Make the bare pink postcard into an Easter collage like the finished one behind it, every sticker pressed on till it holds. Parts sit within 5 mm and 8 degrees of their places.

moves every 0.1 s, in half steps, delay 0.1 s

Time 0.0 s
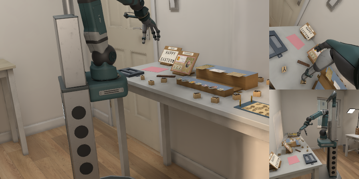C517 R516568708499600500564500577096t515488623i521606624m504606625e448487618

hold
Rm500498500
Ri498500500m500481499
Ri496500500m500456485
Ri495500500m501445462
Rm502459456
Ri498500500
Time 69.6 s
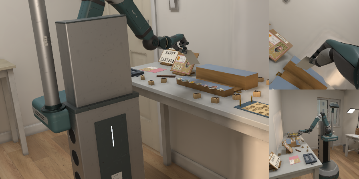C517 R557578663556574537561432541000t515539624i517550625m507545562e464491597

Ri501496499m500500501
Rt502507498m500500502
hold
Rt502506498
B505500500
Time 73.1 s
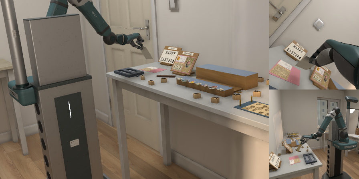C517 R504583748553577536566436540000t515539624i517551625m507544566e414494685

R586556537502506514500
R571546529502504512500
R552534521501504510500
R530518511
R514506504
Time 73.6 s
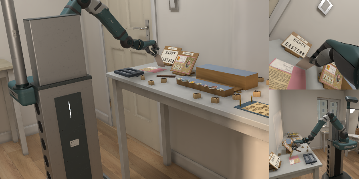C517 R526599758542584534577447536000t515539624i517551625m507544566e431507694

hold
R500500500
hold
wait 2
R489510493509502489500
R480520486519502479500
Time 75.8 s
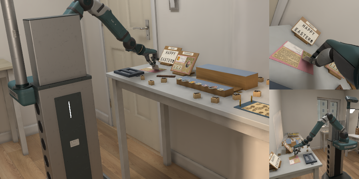C517 R521614754522596519585472544000t515539624i517551625m507544566e433510695

Rt500499500i500501500
Rt500496500i500503501
Rt500494499i500505500
Rt500486500i498515500m500500504
Rt500485499i498512499m500500506
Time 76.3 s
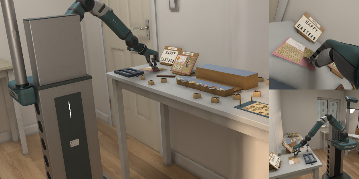C517 R521616754516598514586479546000t515537624i517553626m507544566e434511696

Rt500487500m500500506
Ri499504499m500500502
Ri500501500m500500502
R500500500497498503500m500500502
R503504503488496513500t501501500
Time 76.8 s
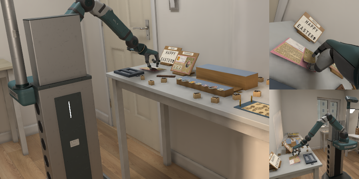C517 R521616754516598515586479546019t515520624i515565625m507544572e434511696

R504510505477492525500t501502500
R504512507472490529500t501504500
R502510506474488528500t500504500
R502508506477488525500t500504500
R501508504481490518500t500499500i500503500
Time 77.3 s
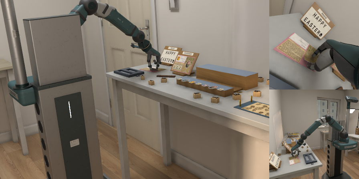C517 R521618754498600498585503553017t516522624i515566626m507544574e438516699

R497508500495498504500
R489510493509506492500t499494500i500508500
R485510492509506492500t499493500i500509500
R488508492t499489500i499512500
R492506494i499513501
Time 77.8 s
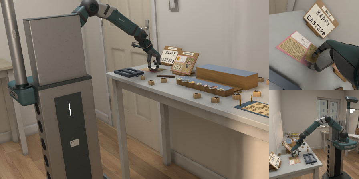C517 R520619754492599493583510555017t516523624i516567624m507544574e439517700

R492506494t500495500i499515501
R493506495t500501500i499514501
R497506497i499513501
R499498498501504502500
R500488497503506503500i500509500
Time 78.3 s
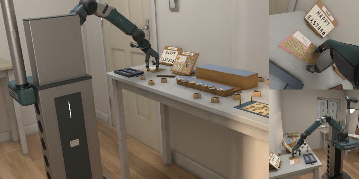C517 R518619753493599493583510555031t515515624i515578625m507544574e437515699

R500488497i500503500
R499492498501502502500i500494500
Ri500492500
Ri500493500
hold
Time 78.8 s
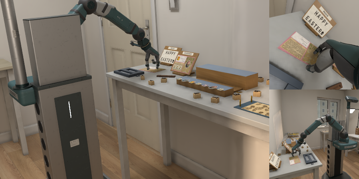C517 R518617752491599494585511552033t515516624i515583625m507544574e437514698

hold
hold
R500516500
R500530500
R500524500
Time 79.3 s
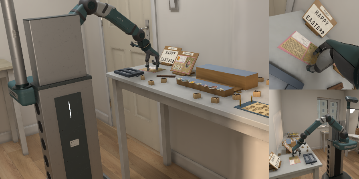C517 R518619753491599495585510552030t515516624i515577625m507544574e437515698

R497514497
R497500497
R501486502i501502501
R524486522
R543496539
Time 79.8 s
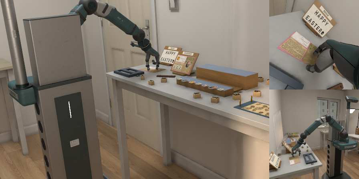C517 R519617753491599495585510552030t515516624i515578626m507544574e437515698

R534516531500498500500i500499500
R512526511
R499518498
hold
R499502498i500502500
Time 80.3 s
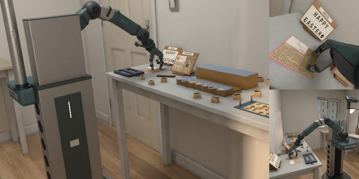C517 R525619759493600495584509553029t515516624i515576625m507544574e441521702

R499488496
R510486484498504501500i500502500
R521494472498506501500
R516514479
R506526492500502500500i500499500
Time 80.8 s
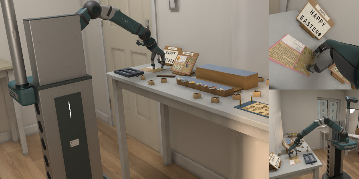C517 R528617755491599495586510551030t515516624i515578625m507544574e442521700

R502520499
R497514497
R497500497i500502501
R495486494
R476486478
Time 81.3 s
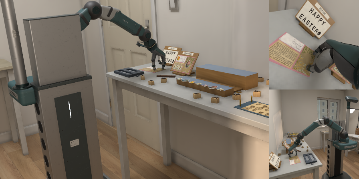C517 R528618755492600495586510550030t515516624i515577625m507544574e442521700

R458496465
R468512475
R489526491
R499522498
R496516498i500501500
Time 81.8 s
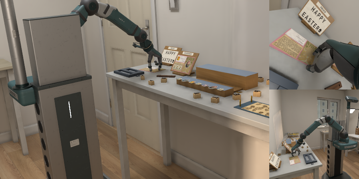C517 R522619750493600495586509550029t515516624i515576625m507544574e439516697

R499502498498500504500
R493488495i500501500
R475486479500502503500
R458494465
R471512475
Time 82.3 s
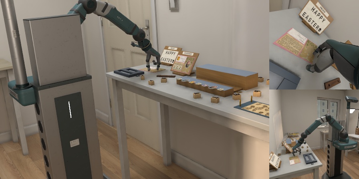C517 R519617748491599495586510549030t515516624i515578625m507544574e437513696

R491526492498500501500
R500522500
hold
R496500498
R496486501i500502501
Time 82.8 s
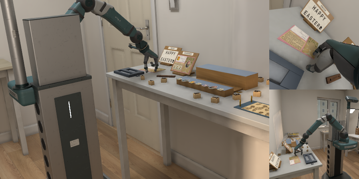C517 R516619745492600496587509549029t515516624i515577625m507544574e435511695

R489486515498496501500
R478496526500494500500
R483514520i500499500
R495526507
R498520501
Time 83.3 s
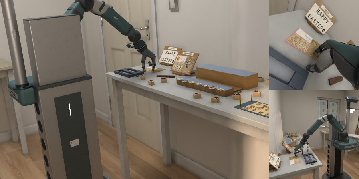C517 R512619748492600495585510551029t515516624i515577625m507544574e434510696

R497516500
R497500500i500502500
R496488501495498504500
R486486514497496503500
R478494526500494500500
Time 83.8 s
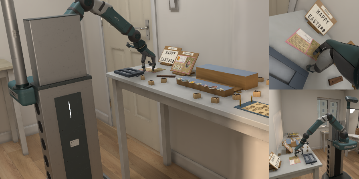C517 R512618748491599495585510552030t515516624i515578625m507544574e433510696

R483514520
R495526507i500499500
R500520503
R497514500i500501501
R496500498
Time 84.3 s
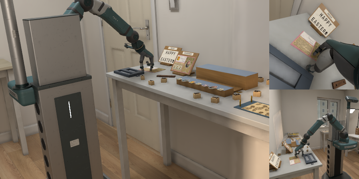C517 R509619752493600496584508554029t515516624i515575625m507544574e433510698

R501486502i501503501
R522486520497498503500
R541496533498498501500
R532516525i500499500
R511526509
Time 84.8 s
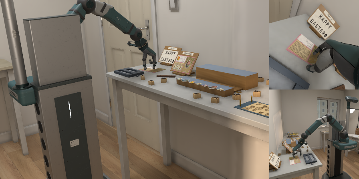C517 R515618757491599494583511555030t515516624i516578626m507544574e435513699

R500518500
Ri500502500
R496502498
R500488500
R523486518i500502500
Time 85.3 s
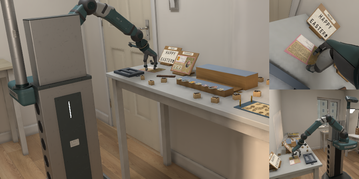C517 R515618757492600495583510555030t515516624i515577625m507544574e436515700

R541496533
R530516527i500499500
R511526509i500499500
R500518500
R497514497
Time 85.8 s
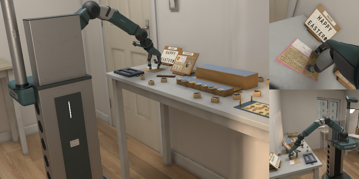C517 R522619763492600495583510555029t515516624i515576625m507544574e440521703

R497500497i500502501
R496482495498500501500t501506500i500496501
R492468494505500493500t500512500i500489500
R485464489508500485500i500488500
R488478492507500489500t500510500i500494500
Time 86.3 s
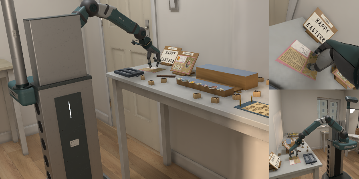C517 R521614762496600497583505555018t515523624i515569625m507544574e438518702

R496494498502500496500t500502500i500495500
Rt500502500i500496500
R500500500500500500500t500503500
R499498498i500496499
R491486492507500489500t500499500i500499500
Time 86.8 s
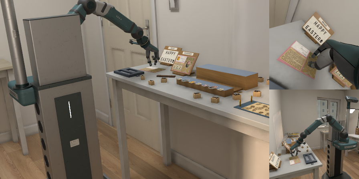C517 R520613761499600499583501556009t515529624i515562626m507544574e435514700

R480470486513500478500t500501500
R467466476519500473500i500501500
R460474471521500469500
R456478469521500469500
R455480468521500469500
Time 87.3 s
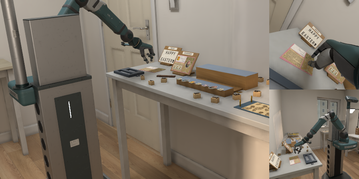C517 R514606757519597512581478554006t515531624i516561625m507544574e427504694

R455480468521500469500
R457480471521500469500
R464484476518500475500
R473490481513500481500
R485494489507500489500
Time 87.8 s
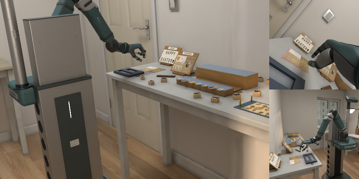C517 R503600749545584530570446547006t515532624i516561625m507544574e420498690

hold
R500500500502500499500
hold
hold
hold
B497500500
